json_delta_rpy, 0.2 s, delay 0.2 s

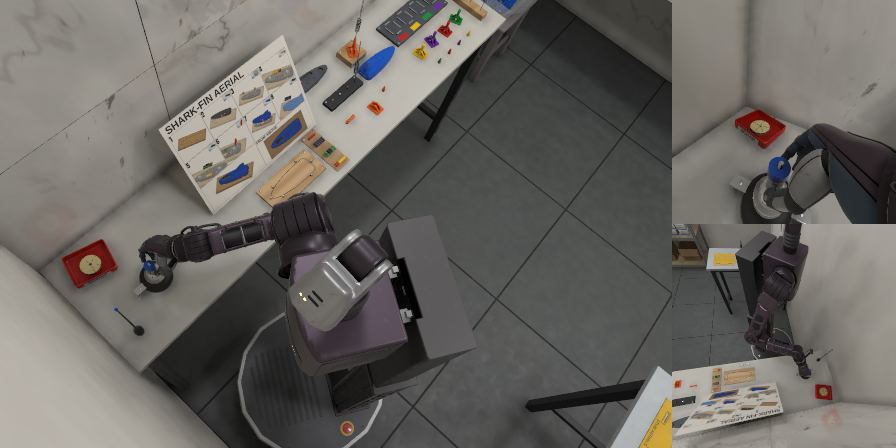R 392 -297 86, 37 25 -89, 55 -83 -1, 22, tips 13 15 104, 13 63 105, 5 37 62, -9 34 55, -18 32 50. Base. Camera 206 175 1389, -20 -34 -92, -96 25 12

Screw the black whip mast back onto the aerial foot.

{"arm": {"position": {"x": 4.1, "y": 7.6, "z": 18.3}, "rotation": {"roll": 0.3, "pitch": -0.1, "yaw": 6.6}, "grip": 0.28, "index": {"index_x": 0.0, "index_y": 1.0, "index_z": -0.1}}}
